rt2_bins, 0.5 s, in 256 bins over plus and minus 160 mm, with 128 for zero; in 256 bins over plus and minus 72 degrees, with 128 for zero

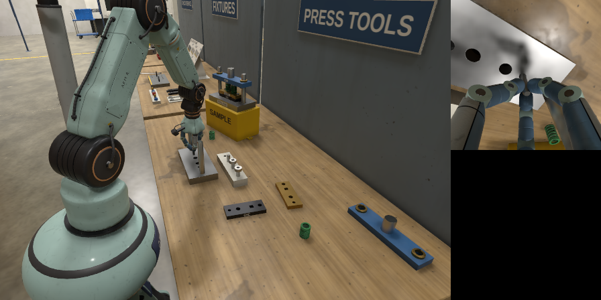R 303 361 64, -3 16 -99, 0 99 16, 5, tips 0 -10 146, 9 6 146, -9 6 146. Base. Camera 124 -617 608, 27 83 -50, 95 -32 -2

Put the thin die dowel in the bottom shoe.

0 128 128 125 128 128 128 237 128 120 131 139 134 133 117 134 132 128 128 128
